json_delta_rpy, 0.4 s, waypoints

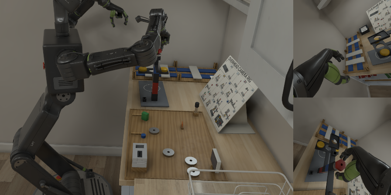R 507 9 1193, 1 -5 -100, 57 82 -3, 49, tips 15 14 124, 24 79 125, 6 79 125, -10 41 64, -22 39 58. L 372 379 1247, 17 2 -99, -98 -8 -17, 60, tips 15 -10 124, 24 -84 126, 6 -85 126, -10 -40 66, -21 -39 59. Base. Camera 5 -1378 1667, 28 84 -46, 96 -28 5

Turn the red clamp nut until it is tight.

{"right": {"position": {"x": 0.4, "y": -0.8, "z": -1.0}, "rotation": {"roll": 0.4, "pitch": 1.3, "yaw": 36.0}, "grip": 0.28, "thumb": {"thumb_x": 0.0, "thumb_y": 12.0, "thumb_z": 0.0}, "index": {"index_x": 0.0, "index_y": -12.0, "index_z": 0.0}, "middle": {"middle_x": 0.0, "middle_y": -12.0, "middle_z": 0.0}, "ring": {"ring_x": 0.0, "ring_y": -1.0, "ring_z": 2.3}, "little": {"little_x": 1.2, "little_y": -0.1, "little_z": 1.8}}, "left": {"position": {"x": 0.5, "y": 0.2, "z": -0.3}, "thumb": {"thumb_x": -0.1, "thumb_y": -0.3, "thumb_z": 0.0}, "index": {"index_x": 0.0, "index_y": -0.5, "index_z": 0.0}, "middle": {"middle_x": -0.1, "middle_y": -0.6, "middle_z": 0.0}, "ring": {"ring_x": -0.1, "ring_y": -0.4, "ring_z": -0.1}, "little": {"little_x": 0.2, "little_y": -0.1, "little_z": -0.7}}}
